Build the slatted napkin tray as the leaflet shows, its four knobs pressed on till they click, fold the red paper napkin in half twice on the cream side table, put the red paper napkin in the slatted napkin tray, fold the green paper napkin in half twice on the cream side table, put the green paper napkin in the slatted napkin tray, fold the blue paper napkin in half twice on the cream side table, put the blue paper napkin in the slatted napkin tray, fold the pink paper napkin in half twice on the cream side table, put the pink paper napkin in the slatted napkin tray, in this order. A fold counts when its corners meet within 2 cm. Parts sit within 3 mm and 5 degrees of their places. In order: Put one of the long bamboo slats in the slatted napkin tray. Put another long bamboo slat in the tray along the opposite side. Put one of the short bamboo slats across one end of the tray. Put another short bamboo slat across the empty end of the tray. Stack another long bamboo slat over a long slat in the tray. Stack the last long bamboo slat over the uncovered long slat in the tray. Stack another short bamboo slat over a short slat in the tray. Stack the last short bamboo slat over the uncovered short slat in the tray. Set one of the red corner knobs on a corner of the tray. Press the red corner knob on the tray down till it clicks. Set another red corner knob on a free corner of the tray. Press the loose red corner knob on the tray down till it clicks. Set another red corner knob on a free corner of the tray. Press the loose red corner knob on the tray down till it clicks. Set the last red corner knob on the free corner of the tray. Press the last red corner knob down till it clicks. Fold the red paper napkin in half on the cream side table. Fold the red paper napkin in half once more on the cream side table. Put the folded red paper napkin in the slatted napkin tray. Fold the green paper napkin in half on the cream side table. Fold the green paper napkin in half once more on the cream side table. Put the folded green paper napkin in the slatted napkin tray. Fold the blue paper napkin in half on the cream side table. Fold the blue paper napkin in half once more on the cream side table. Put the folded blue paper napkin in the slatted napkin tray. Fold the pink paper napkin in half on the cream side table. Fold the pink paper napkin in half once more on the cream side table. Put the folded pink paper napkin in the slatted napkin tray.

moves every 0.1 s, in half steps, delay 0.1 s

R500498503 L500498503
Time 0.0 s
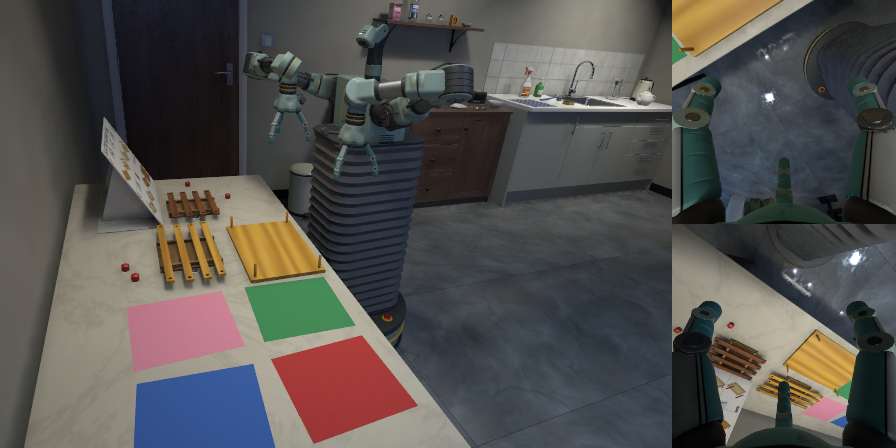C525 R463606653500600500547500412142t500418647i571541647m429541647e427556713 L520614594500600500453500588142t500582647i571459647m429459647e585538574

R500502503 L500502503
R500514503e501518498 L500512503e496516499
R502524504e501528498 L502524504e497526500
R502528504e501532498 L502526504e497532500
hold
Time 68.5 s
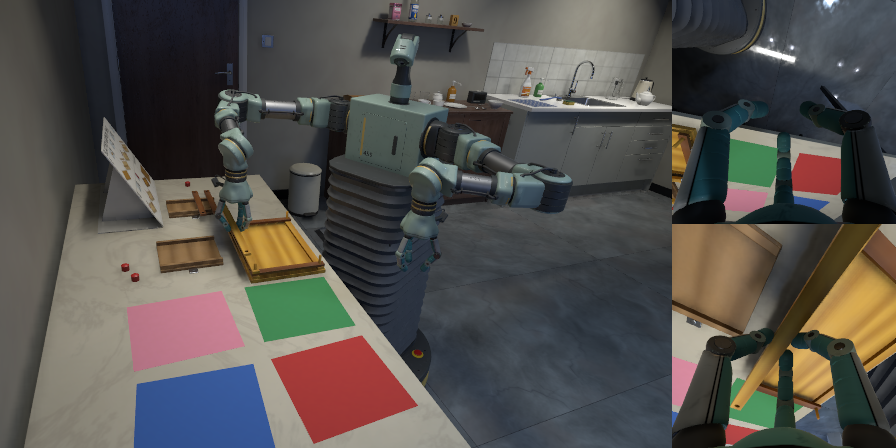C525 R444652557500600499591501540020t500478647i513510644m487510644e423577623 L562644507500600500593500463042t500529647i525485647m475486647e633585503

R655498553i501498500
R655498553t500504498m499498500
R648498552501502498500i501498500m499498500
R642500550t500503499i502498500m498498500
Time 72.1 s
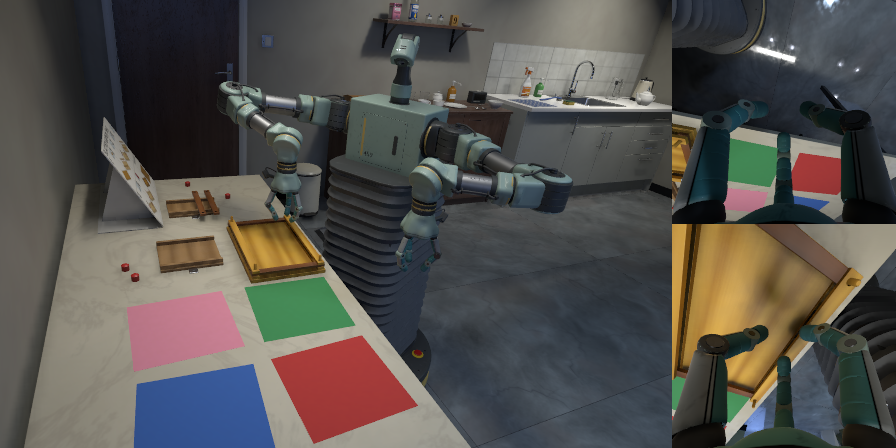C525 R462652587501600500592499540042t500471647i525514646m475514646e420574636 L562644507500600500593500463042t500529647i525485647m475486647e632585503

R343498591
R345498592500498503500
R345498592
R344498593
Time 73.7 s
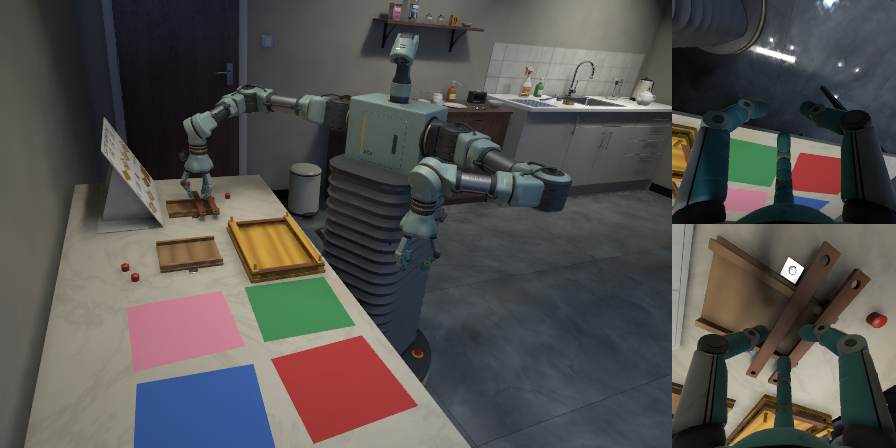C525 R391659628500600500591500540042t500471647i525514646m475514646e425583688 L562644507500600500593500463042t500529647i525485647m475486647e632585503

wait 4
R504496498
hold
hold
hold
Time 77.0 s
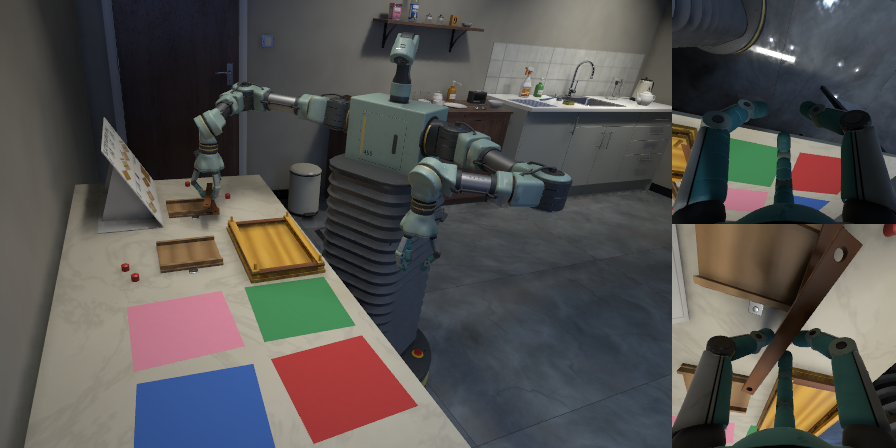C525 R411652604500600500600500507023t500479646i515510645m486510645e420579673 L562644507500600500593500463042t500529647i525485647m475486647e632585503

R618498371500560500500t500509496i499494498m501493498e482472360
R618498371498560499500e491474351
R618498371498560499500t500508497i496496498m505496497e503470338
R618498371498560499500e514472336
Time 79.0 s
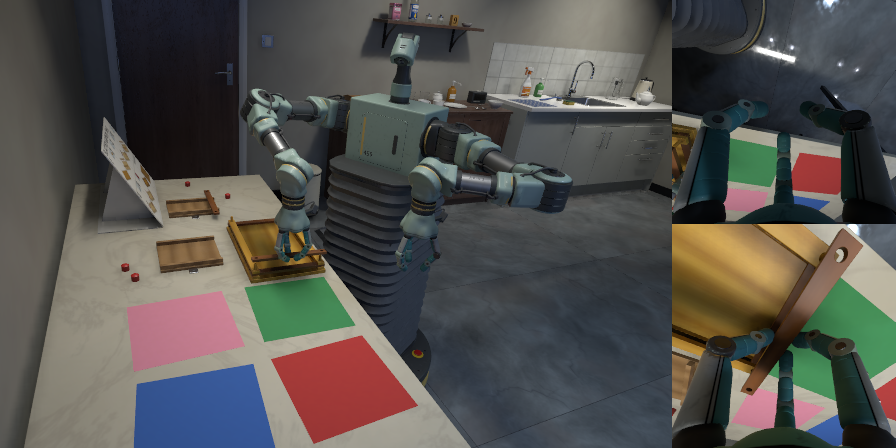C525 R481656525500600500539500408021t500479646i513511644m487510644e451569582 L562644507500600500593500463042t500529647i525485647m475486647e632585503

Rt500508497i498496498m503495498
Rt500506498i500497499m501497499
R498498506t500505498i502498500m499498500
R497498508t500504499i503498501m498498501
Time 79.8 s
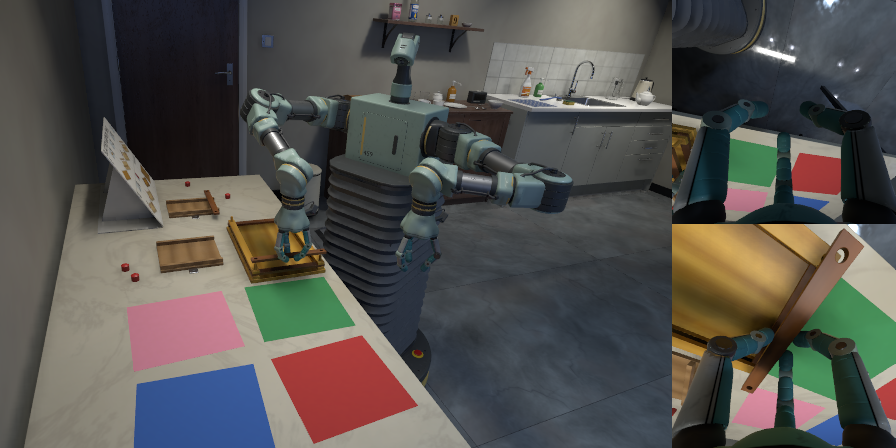C525 R481656525500600500539500408023t500479647i515511645m486511645e450569583 L562644506500600500593500463042t500529647i525485647m475486647e632585503

hold
hold
R498502503500498500500t500503499i499498499m501498500
R498508503500496500500t500504498i497497498m502498499
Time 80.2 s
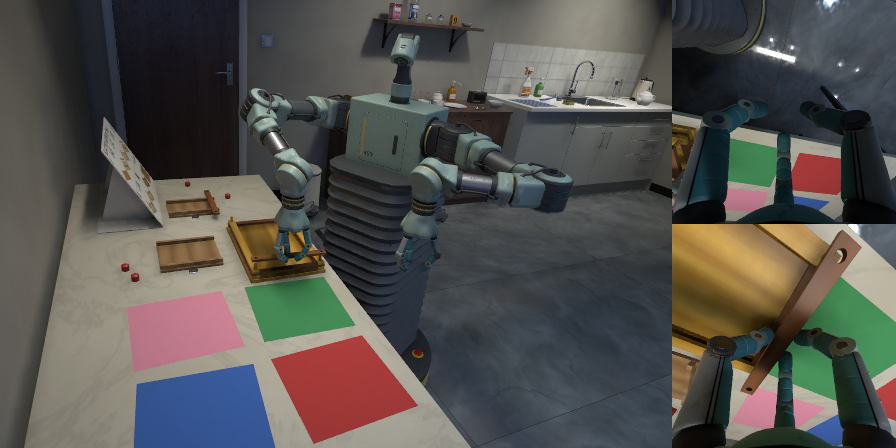C525 R481656525500600500539500408026t500478647i517512646m484511646e450569583 L562644506500600500593500463042t500529647i525485647m475486647e632585503

R498514503
R499518502t500505499m503498499
R499522502t500507498i497496499m503496498
R500524503t500508497i495495498m505495497
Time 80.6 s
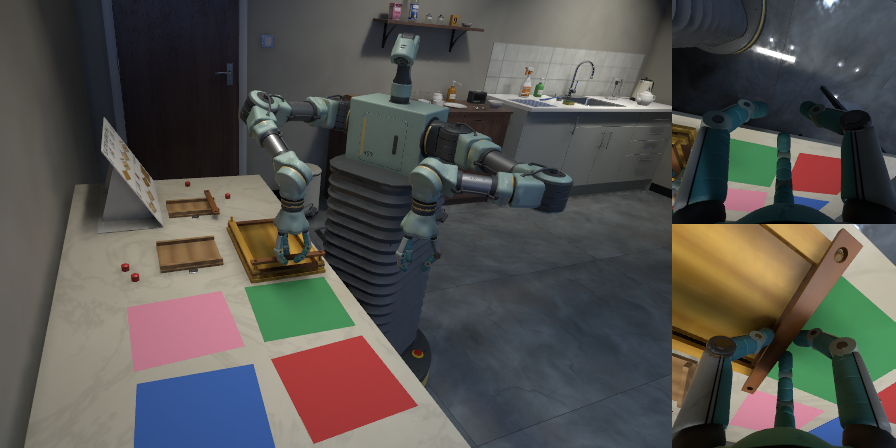C525 R481659525500600500541500409024t500479647i516511645m485511645e450572582 L562644506500600500593500463042t500529647i525485647m475486647e632585503

R499520504t500506498i497496499m503496499
Rt500505498i499497499m500497500
Rt500504499i501498500m499498501
Rt500503499i502498500m498498500
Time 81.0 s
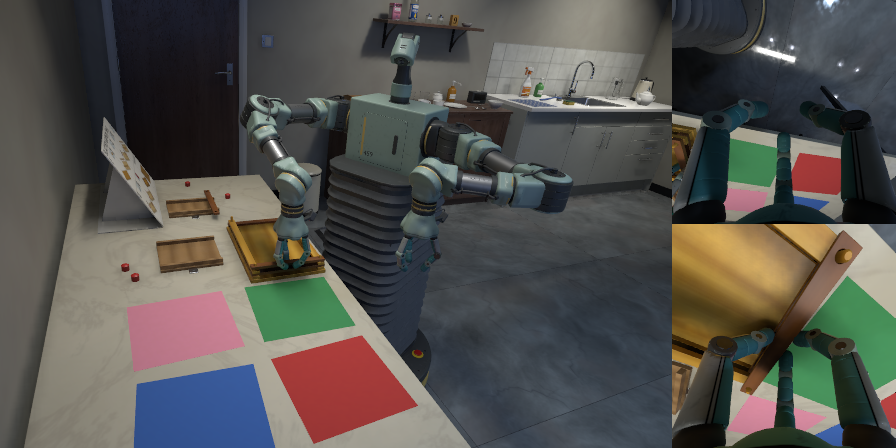C525 R481662525500600500541500409023t500479647i515511645m485511646e450574582 L562644506500600500593500463042t500529647i525485647m475486647e632585503

Rm498499500
Rt500503499i502498500
R500498503t500502499i501499500m499499500
Rt500501500i500499500m500499500
R500492503t500499500i501500500m499500500
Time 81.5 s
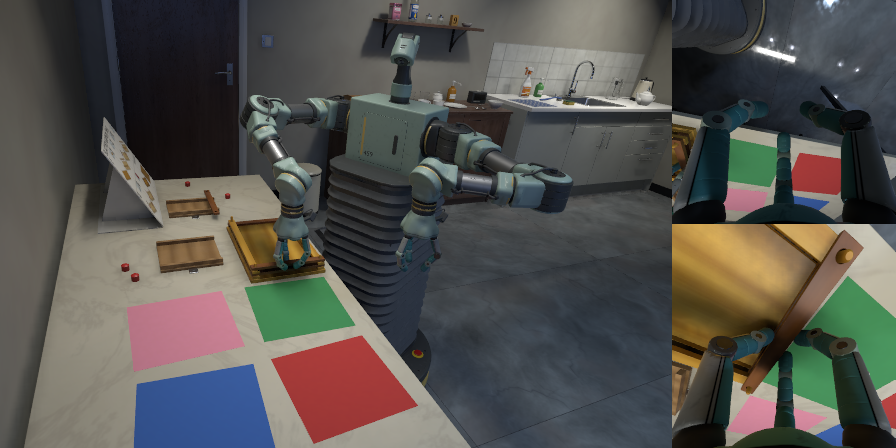C525 R481662525500600500541500409025t500478647i516512646m484511646e450574582 L562644506500600500593500463042t500529647i525485647m475486647e632585503

R499472504t500497500i502501500m498501500
R492452514500494500500t500496500i504502500m497502500
R473438537500484500500t500494499i506503500m494503500e471454536
R450444568500472500500i506502501m493503501
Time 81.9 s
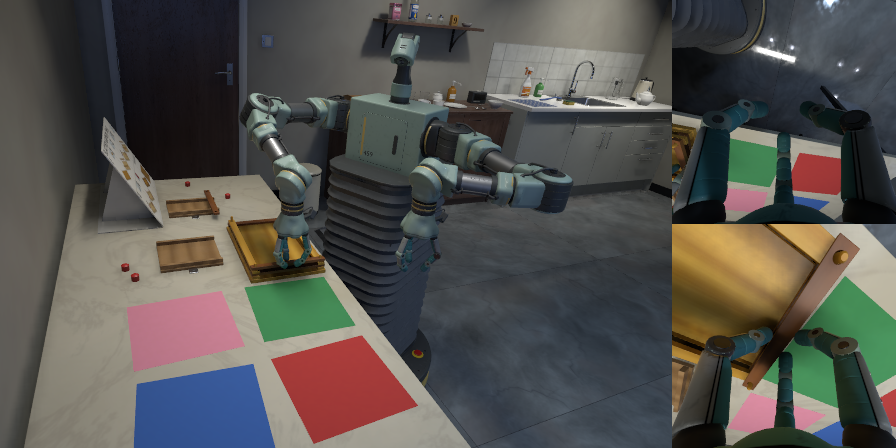C525 R480658526500600500542500409031t500475647i519513646m482513646e449570584 L562644506500600500593500463042t500529647i525485647m475486647e632585503

R425462601500458500500m494502501
R410482625501450498500i503500501
R399494637501444498500m498500500
R398498638501442498500
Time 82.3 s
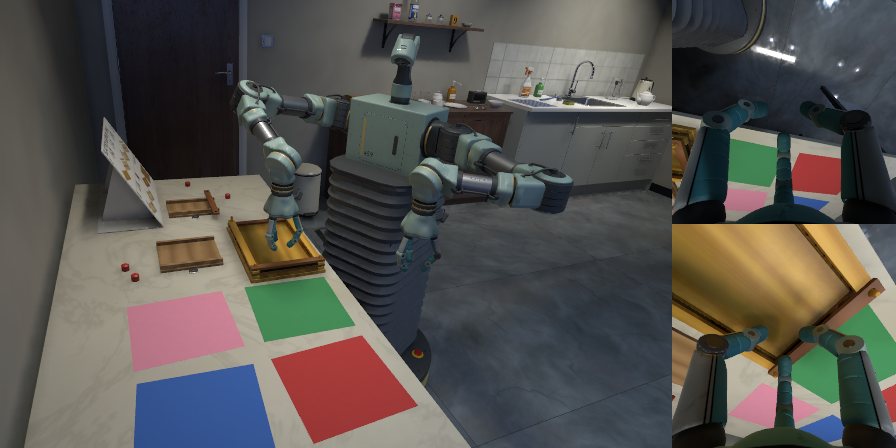C525 R466652545500600500565500424041t500471646i524514647m476515647e434566602 L562644507500600500593500463042t500529647i525485647m475486647e632585503

R399498639500442500500i501500500
R401498638500442500500
R399498639502442501500
R399498639502442501500
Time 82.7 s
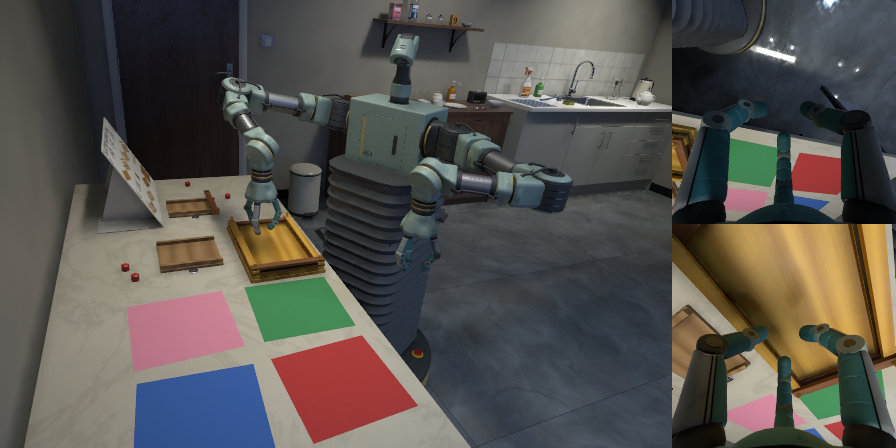C525 R452652564500600499584499446042t500471646i525514647m475515646e422570628 L562644507500600500593500463042t500529647i525485647m475486647e633585503

R399498639502442501500
R399498639500442500500
R398498638500442500500
R399498639500442500500
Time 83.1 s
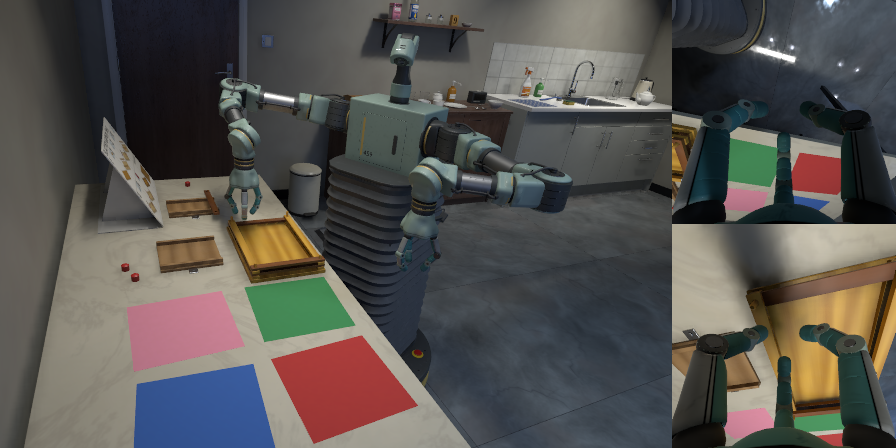C525 R435652587500600500597500476042t500471646i525514647m475515646e418575657 L562644507500600500593500463042t500529647i525485647m475486647e633585503

R399498637502442501500
R401498638502442501500
R399498637502442501500
R403500635502442501500
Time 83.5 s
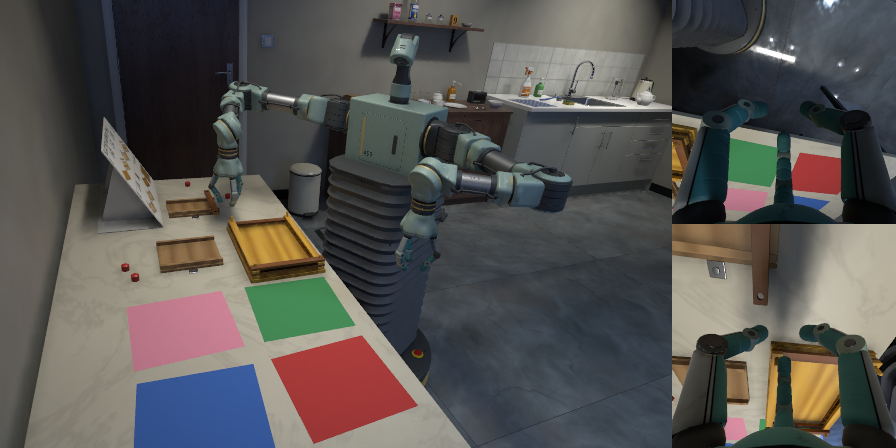C525 R418652610500600500600500509042t500471646i525514647m475515646e423580682 L562644507500600500593500463042t500529647i525485647m475486647e632585503

R410508625502446501500
R427518603500456500500
R453532567499470502500
R477536535
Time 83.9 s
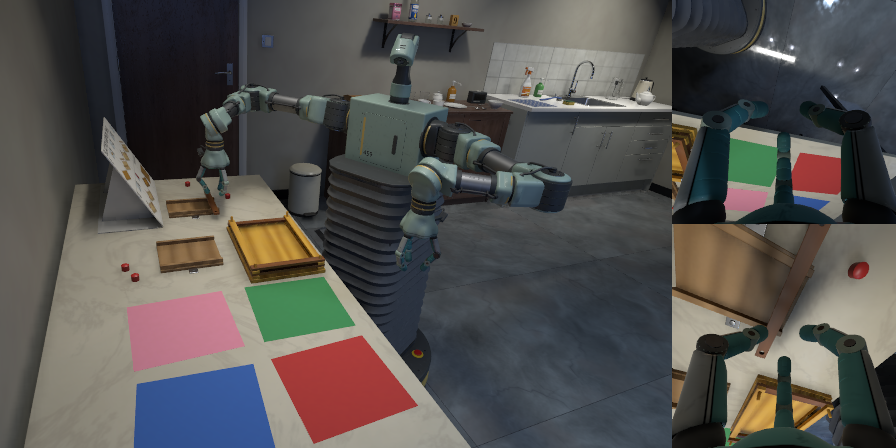C525 R403654629501600500593499536042t500471646i525514647m475515646e429583695 L562644507500600500593500463042t500529647i525485647m475486647e632585503

R493528512
hold
hold
hold
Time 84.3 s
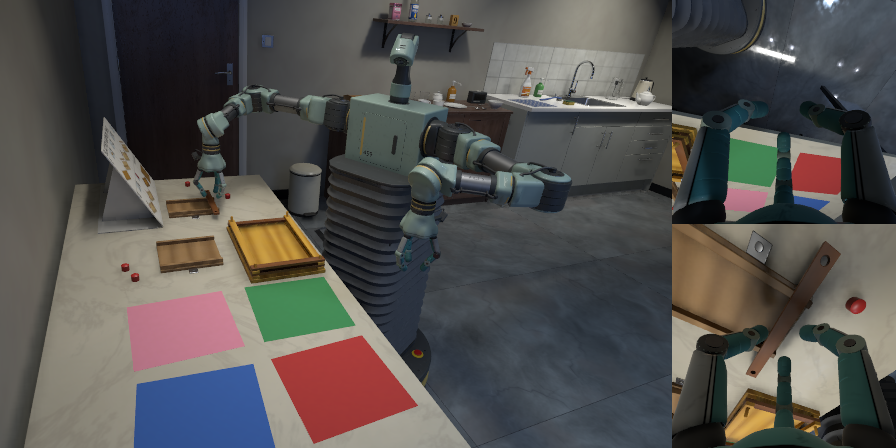C525 R401659632500600500591500541042t500471646i525514647m475515646e429584695 L562644507500600500593500463042t500529647i525485647m475486647e632585503

R503496500
hold
R504496498
R505496496
hold
R504496498
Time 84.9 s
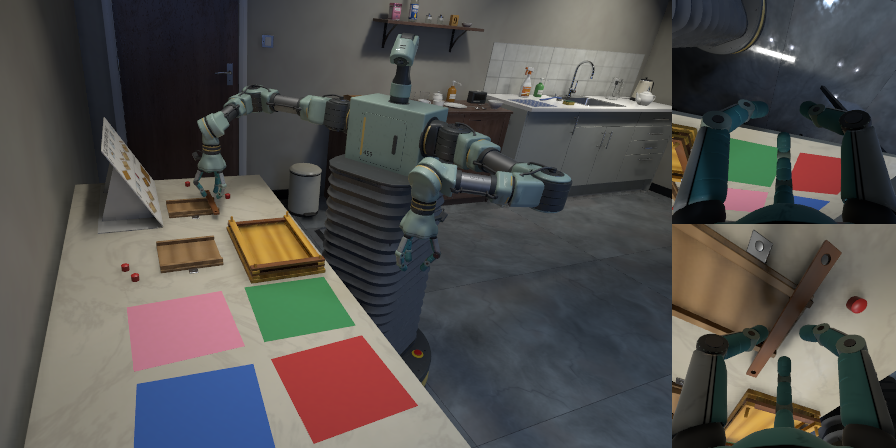C525 R402659632500600500591500540042t500471646i525514647m475515646e429584695 L562644507500600500593500463042t500529647i525485647m475486647e632585503

hold
hold
R502512501
R502526501
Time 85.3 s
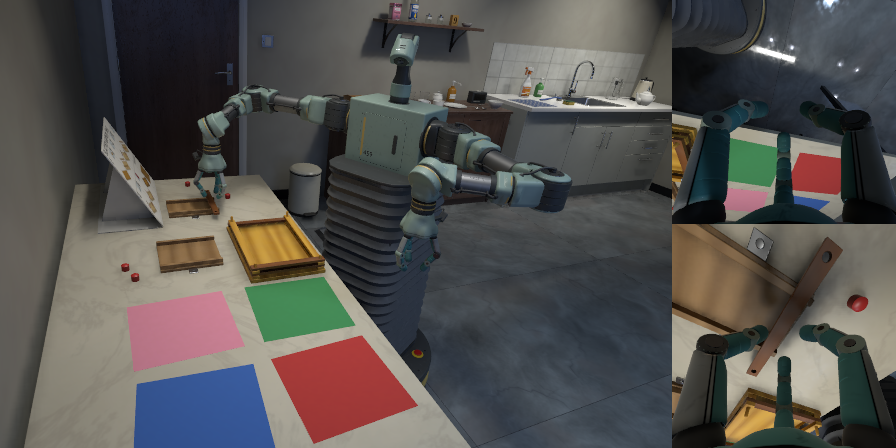C525 R402660631500600500591500541042t500471646i525514647m475515646e429584695 L562644507500600500593500463042t500529647i525485647m475486647e632585503

R502538501
R502538501t500504500i496498500m503498500
R502528501t500505500m504497500
R503518502i495497500
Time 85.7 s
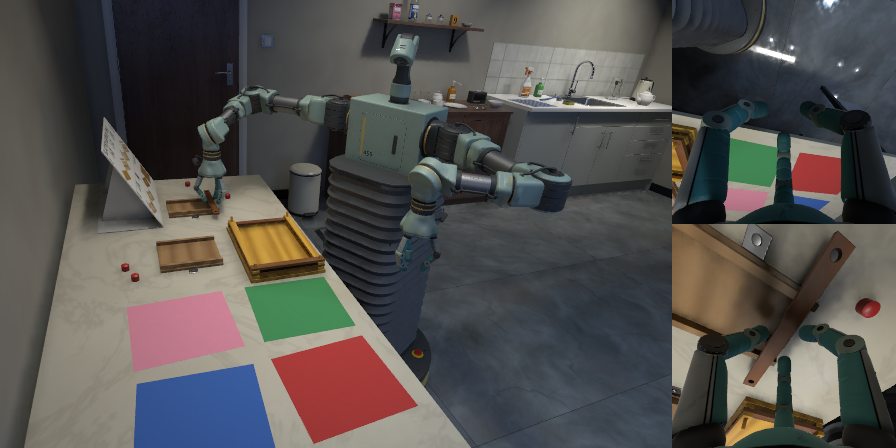C525 R402665631500600500591500541037t500474646i523513647m477514647e428585693 L562644507500600500593500463042t500529647i525485647m475486647e632585503

Rt500505500i496497500m504497500
Rt500501499i498499499m502499499
Rt500505498i494496497m506496497
Rt500508497i490494495m510494496
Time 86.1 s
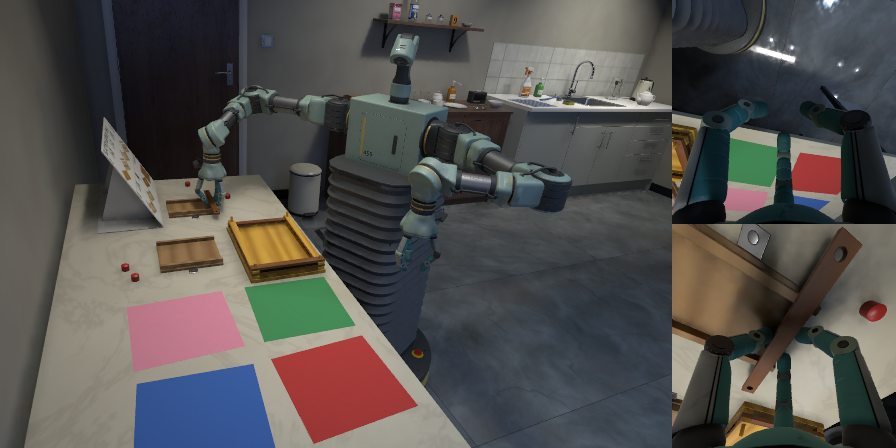C525 R402667631500600500591500541029t500477646i519511646m481511646e428585693 L562644507500600500593500463042t500529647i525485647m475486647e632585503

Ri490494496m510494496
Rt500508497i493495497m506495497
Rt500509497i495495498m505495498
hold
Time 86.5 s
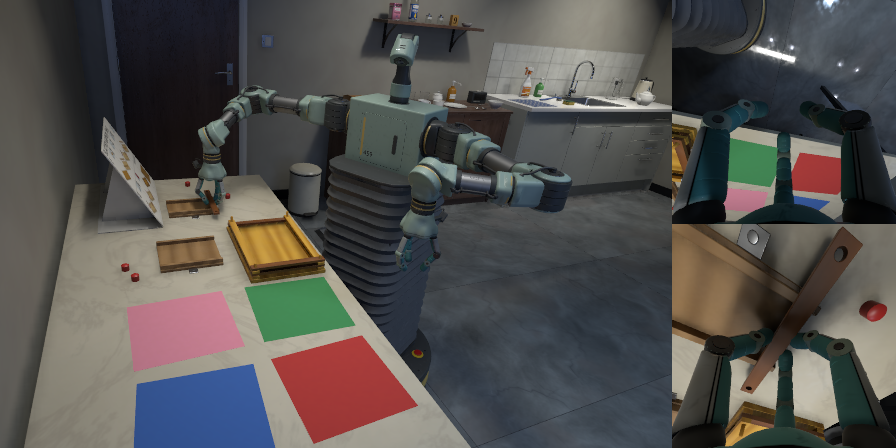C525 R402667631500600500591500541019t500478646i512510644m488510644e428585693 L562644507500600500593500463042t500529647i525485647m475486647e632585503

Rt500508497
hold
Rt500507497i498496498m502496498
Rt500506498m501497499
Ri499496499
Rm501497499
hold
Rt500506498i499497499m500497499
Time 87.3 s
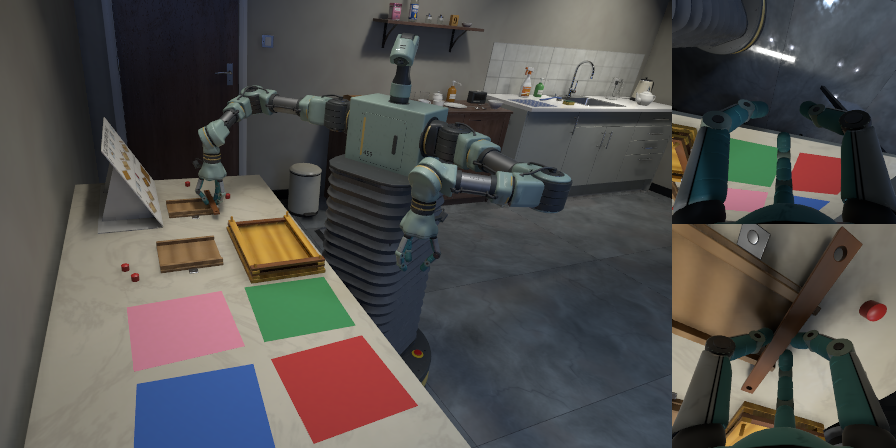C525 R402667631500600500591500540020t500478646i512510644m487510644e428585693 L562644507500600500593500463042t500529647i525485647m475486647e632585503

hold
R502484501t500505498i500497499
R502464501
R507436498500506500500t500506498
R517416490500516500500i498496499m501497499
R539420474500534500500t500507497m502496498
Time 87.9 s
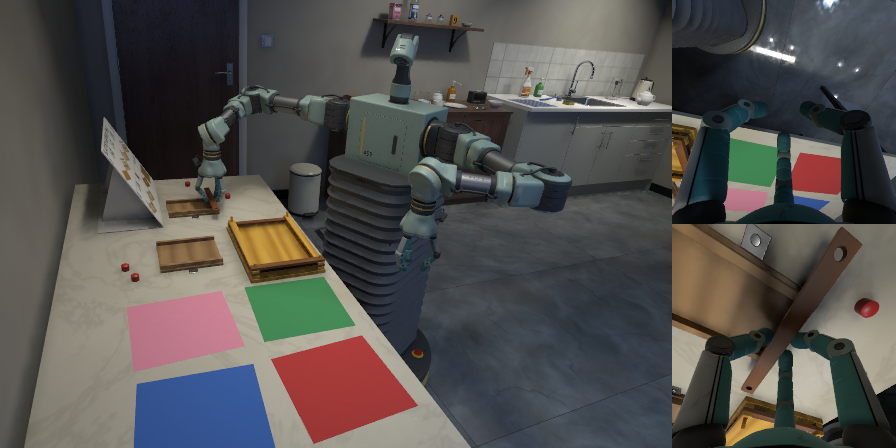C525 R402661631500600500592500539020t500478646i513510644m487510644e429584695 L562644507500600500593500463042t500529647i525485647m475486647e632585503

R564444458501556498500t500508497i497495498m503496498e488482479 Le500500497
R582474443501572498500i497496498m502496499e483484463
R590490435501582498500e478482449
R594498433500586500500i498496499e476484442
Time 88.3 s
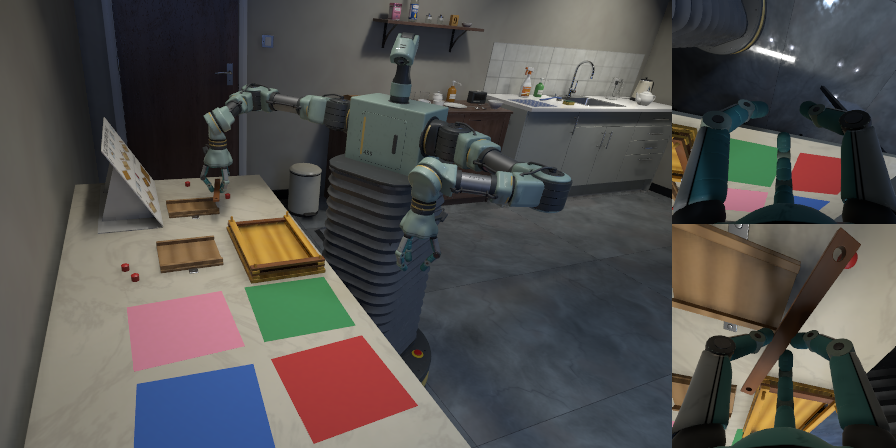C525 R412652624500600500600500510020t500478646i512510644m487510644e427582691 L562644507500600500593500463042t500529647i525485647m475486647e632585503

R594498433500588500500t500507498e473484435
R593496435500588500500t500506498i499496499m501497499e473478425
R593496435500588500500i500497499e472478417
R593496435500586500500t500505498i501497500m499498500e473476408
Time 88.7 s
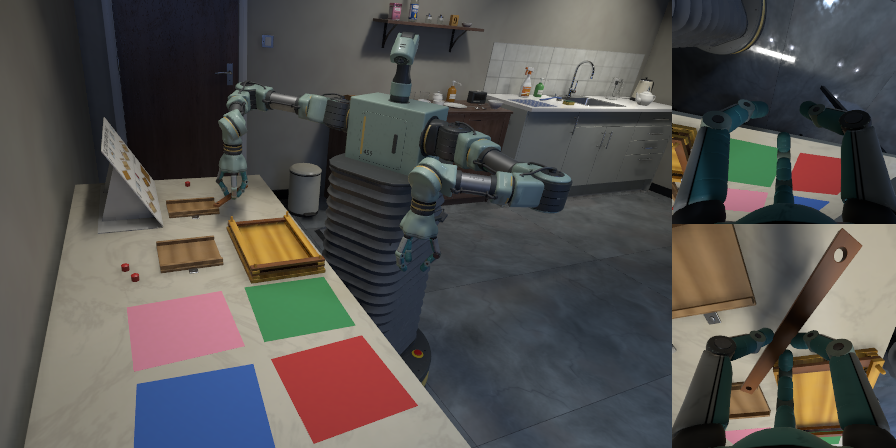C525 R427652613500600500592500462020t500478647i512510644m487510644e423579680 L562644507500600500593500463042t500529647i525485647m475486647e632585503

R595498436500586500500t500504499i502498501m498499501e475476402
R594498437498586499500t500503499e481474394
R591498438498584499500m498499501
R575506449498570499500t500503499i503499500m497499501
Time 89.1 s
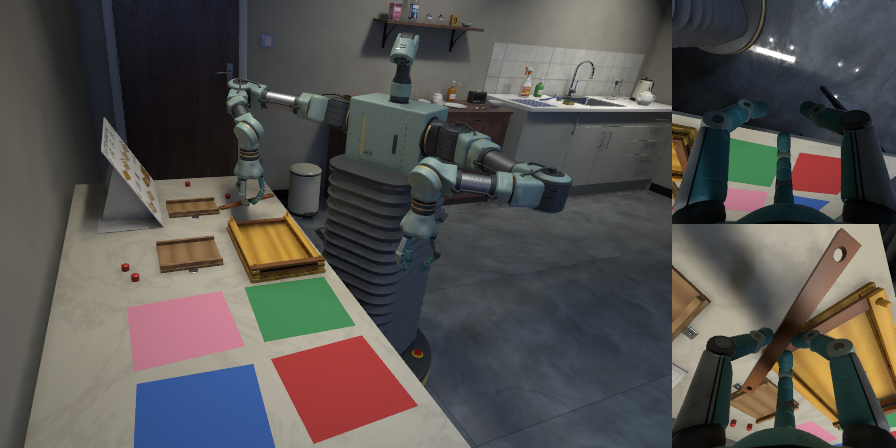C525 R442652602499600500564501423022t500478647i513510645m486511645e419574664 L562644507500600500593500463042t500529647i525485647m475486647e632585503

R551518465498548499500t500502499
R527526483500526497500
Rt500501499m498499500
R504508501500504500500t500502499i500499500m500499499
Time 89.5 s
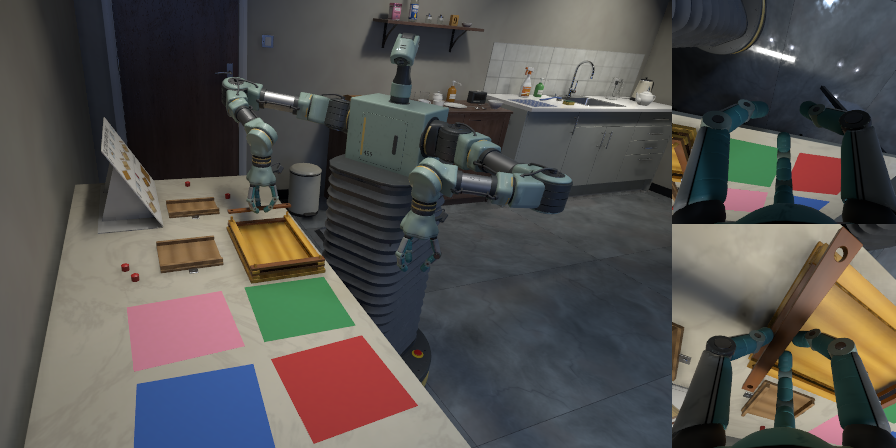C525 R450655596500600500541500409024t500477647i515511645m484511646e418574655 L562644506500600500593500463042t500529647i525485647m475486647e632585503

R500500503t500504498i497498499m503498498
Rt500507498i494496498m506496497
Rt500509497i492495496m508495496
hold
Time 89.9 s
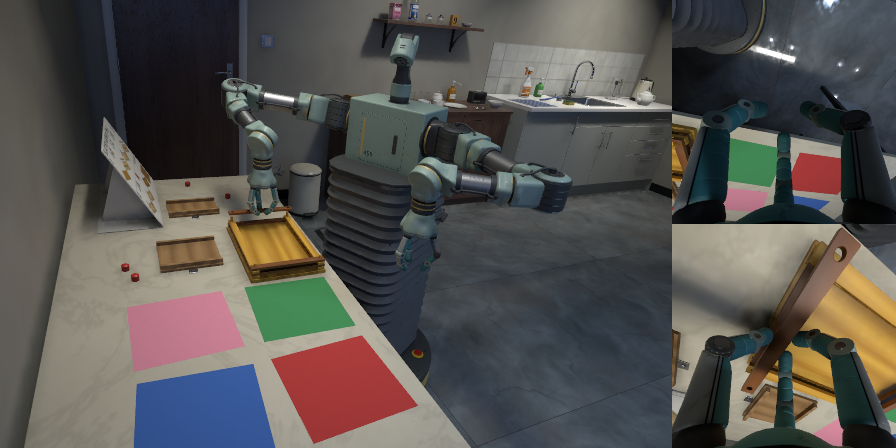C525 R450656596500600500540500408021t500478646i513510645m486510644e418574654 L562644507500600500593500463042t500529647i525485647m475486647e632585503

Ri497495497m503495498
Rt500506498i500496500m499497500
R499498502t500505499i502497501m498498501
Rt500504499i503498501m497498501
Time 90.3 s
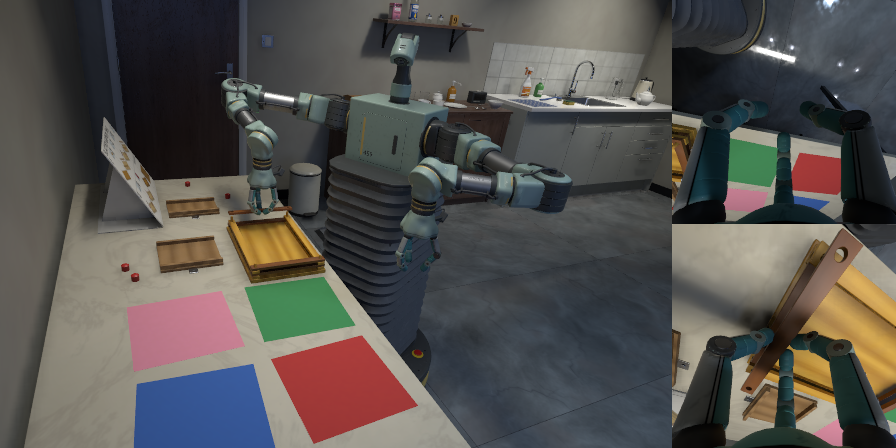C525 R450656596500600500540500408020t500478647i512510645m488510644e418574654 L562644507500600500593500463042t500529647i525485647m475486647e632585503

Rt500503499m497498501
Ri503499501m496499501
Rt500502499i504499501m496499501
hold
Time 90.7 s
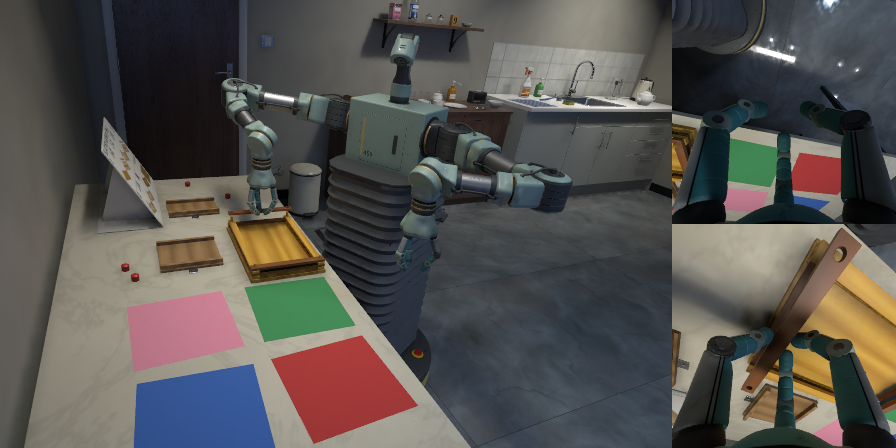C525 R450656596500600500540500408023t500478647i514511645m485511645e418574655 L562644507500600500593500463042t500529647i525485647m475486647e632585503

Rt500501499i503499501m497500501
R500504503
R500510503t500502499i502499500
R500516503t500503499i499498499m501498499
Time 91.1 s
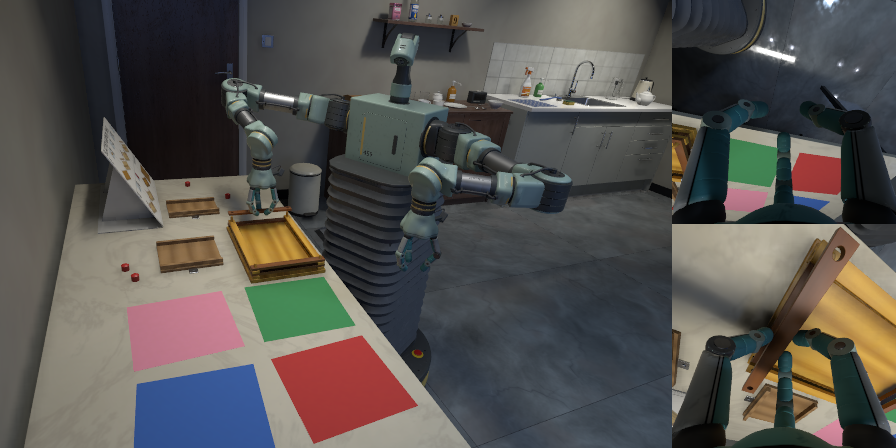C525 R450657596500600500540500408026t500477647i516511646m483511646e418575655 L562644507500600500593500463042t500529647i525485647m475486647e632585503

R500518503t500505498i497497498m503496498
R502522501t500506498i496497498m504496498
R502522501t500506498i495497498m505496498
R502518501t500507498i495496498m505496498
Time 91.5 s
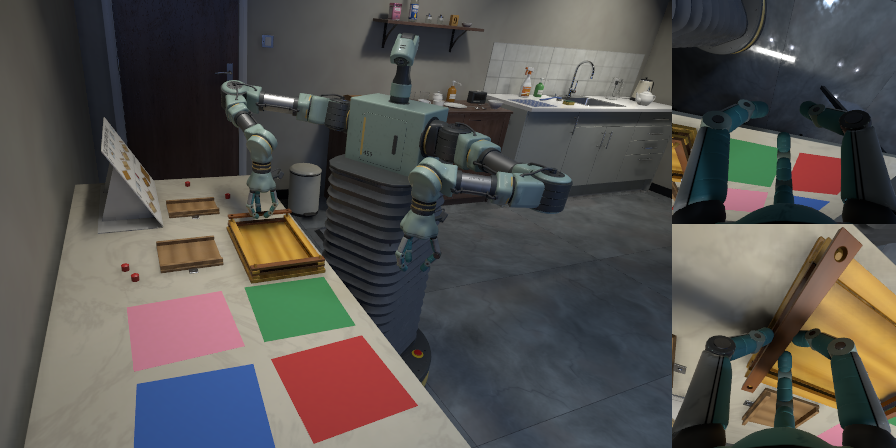C525 R450660596500600500540500408023t500478646i515511645m485510645e418577654 L562644507500600500593500463042t500529647i525485647m475486647e632585503

Rt500506498i496496498m504496498
Rt500505498i499497499m502497499
Rt500504499i501498500m499498500
Rt500503499i502498500m498499500
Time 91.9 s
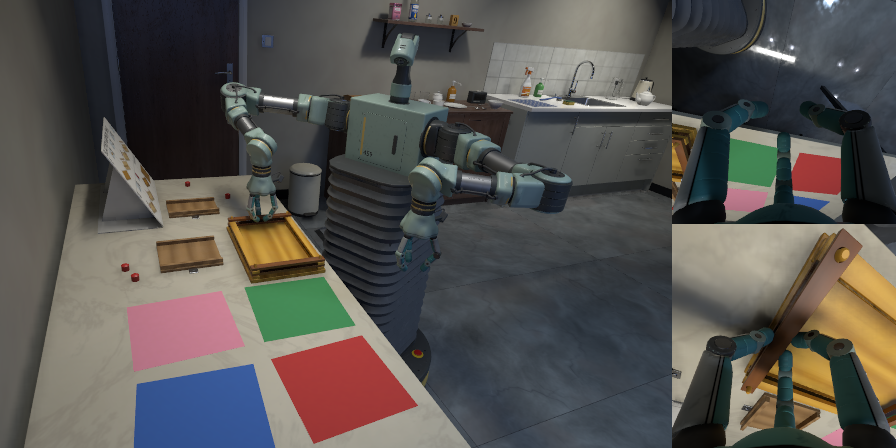C525 R450662596500600500540500408022t500478647i513511645m486510645e418578654 L562644507500600500593500463042t500529647i525485647m475486647e632585503

Rt500502499i503498500m497499500
Rt500501499i501499500m499499500
R500500503t500501500i499500500m501500500
R500490503t500499500i500501500m500501500
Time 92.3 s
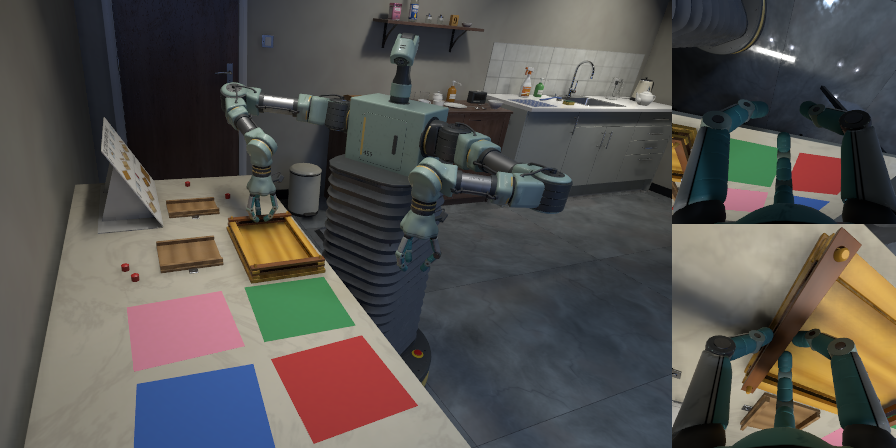C525 R450662596500600500540500408024t500477647i514511645m485511645e418578654 L562644507500600500593500463042t500529647i525485647m475486647e632585503

R499470504t500498500i502501500m498501500
R490448517t500499500i501500500m499500500
R473438543t500498500i502501500m498501500
R450448578t500499500i504501501m497501501
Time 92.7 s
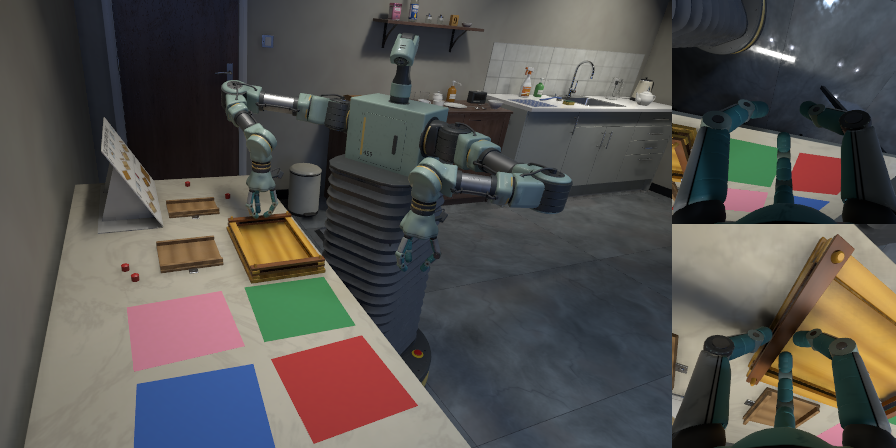C525 R448656598500600500540500408027t500475647i516512645m484512645e418575658 L562644506500600500593500463042t500529647i525485647m475486647e632585503

R429468609i505501501m496501501
R415486631m496500501
R409496639i503500501
R407498643
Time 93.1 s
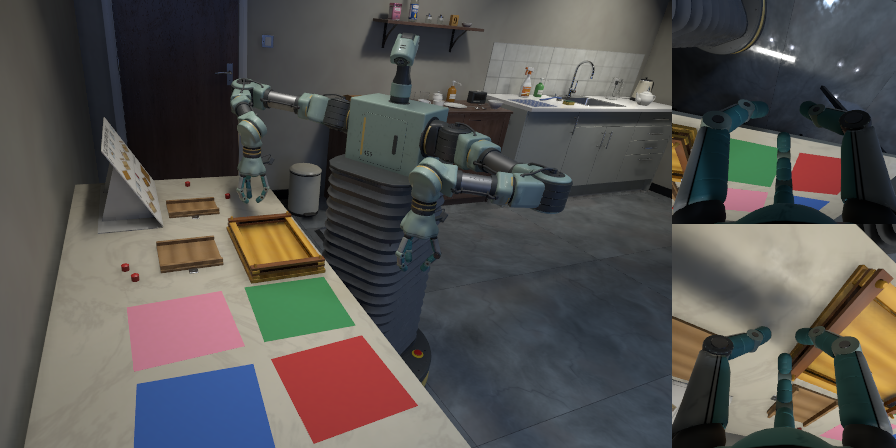C525 R436652617500600500540500408033t500475647i520512646m480512646e425579686 L562644507500600500593500463042t500529647i525485647m475486647e632585503

R408498641
R410498642i501500500
R410498642e580548604
R414508633e571544582
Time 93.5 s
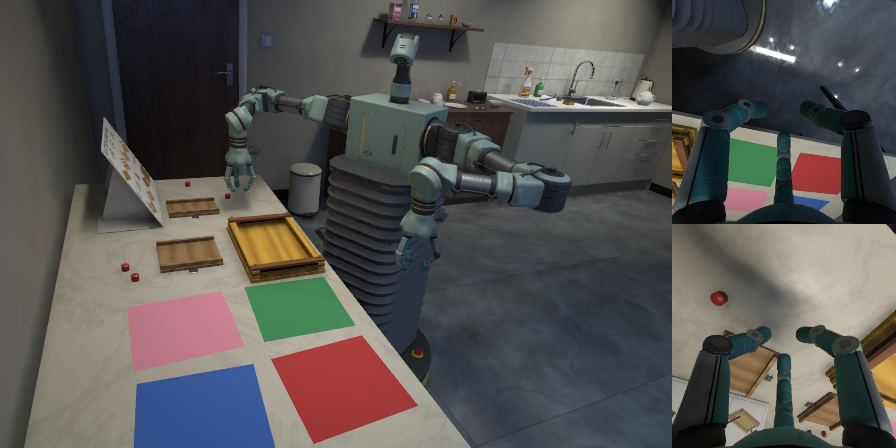C525 R420652641500600500540499408034t500475647i521512647m479512646e438588709 L562644507500600500593500463042t500529647i525485647m475486647e632585503

R426522617e556540556
R447540585
R469550549
R487544520
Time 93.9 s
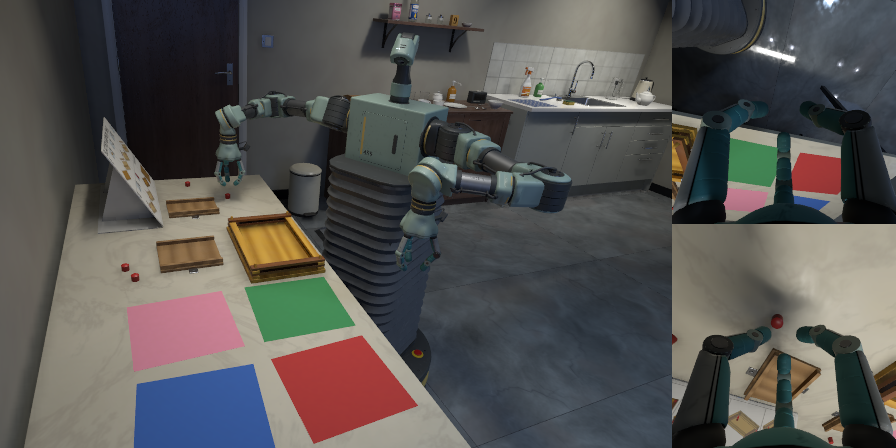C525 R410658657501600500540499408034t500475647i522512647m479512646e446593717 L562644507500600500593500463042t500529647i525485647m475486647e632585502

R498526506
hold
hold
hold
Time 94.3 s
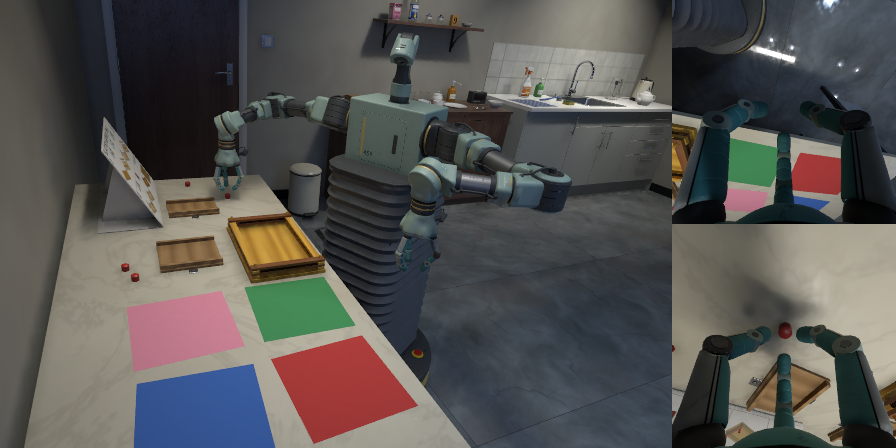C525 R409661658500600500540500408034t500475647i522512647m479512646e446594717 L562644507500600500593500463042t500529647i525485647m475486647e632585502

hold
hold
R503496500
R504496498
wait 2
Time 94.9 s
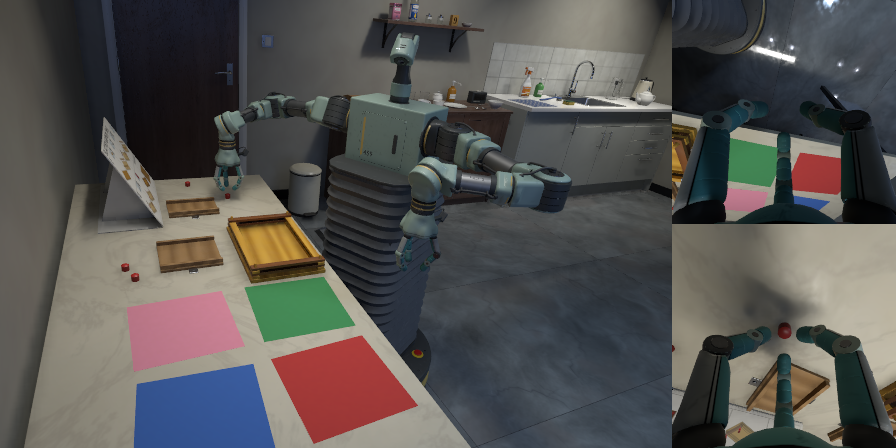C525 R410661657500600500540500408034t500475647i522512647m479512646e446594717 L562644507500600500593500463042t500529647i525485647m475486647e632585502

hold
R500514500
R501530498
R501542498
R502542501t500505500i496498500m503498501e485486487
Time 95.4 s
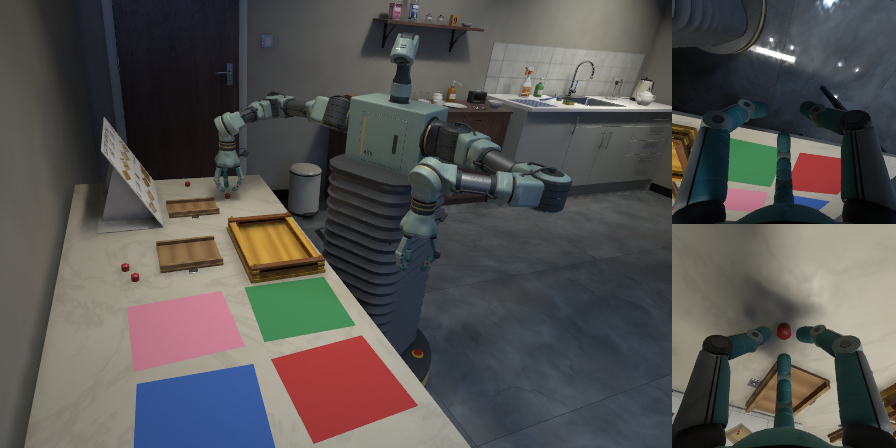C525 R409664657500600500540500408034t500475647i522512647m479512646e446593716 L562644507500600500593500463042t500529647i525485647m475486647e632585503

R502530501t500509500i493496500m507496501
R502518501t500505498i495497498m505497498
Rt500503500i497498500m503498500
Rt500504500i496498500m504498500
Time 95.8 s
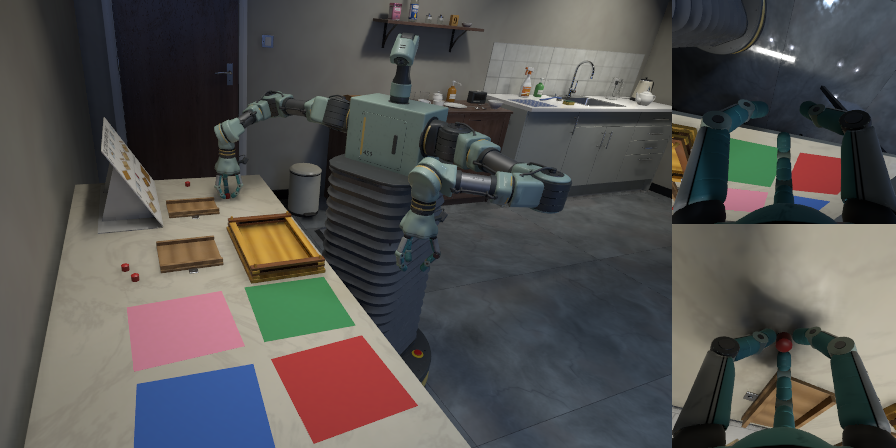C525 R409670657500600500540500408021t500481646i516509646m485509646e444592715 L562644507500600500593500463042t500529647i525485647m475486647e632585502

hold
Rt500501499i499499499m502499499
Rt500503498i495497497m505497497
Rt500507496i491495495m509494494
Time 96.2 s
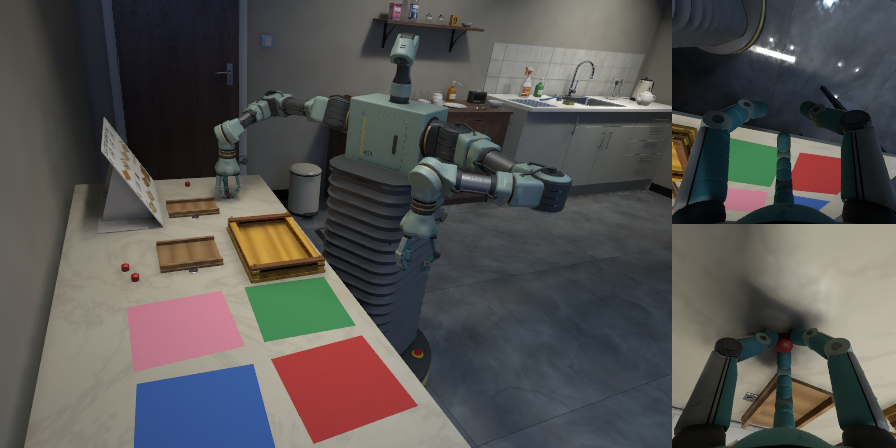C525 R409670657500600500540500408017t500483646i515508646m486508647e444592715 L562644507500600500593500463042t500529647i525485647m475486647e632585503

Rt500508496i490494494m510494494
Ri490495495
R502484501t500507497
R502460501
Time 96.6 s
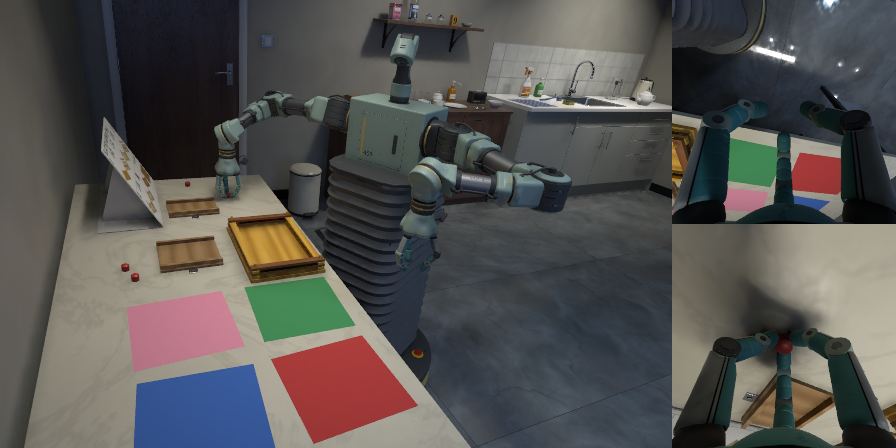C525 R409669657500600500540500408015t500485646i514508645m487507646e444592715 L562644507500600500593500463042t500529647i525485647m475486647e632585503

R505430496
R513404490
R533406462
R560428425
